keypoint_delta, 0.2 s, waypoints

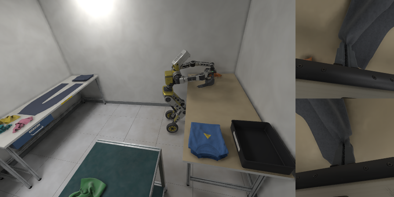R 763 1049 1896, 0 100 0, 39 0 -92, 3. L 930 1046 2074, 16 99 -4, -96 16 23, 4. Base. Camera 1913, -7 54 84, 99 13 0

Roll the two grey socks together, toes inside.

R491506510499500505502500497 L496506509496500500487503502 B500500500
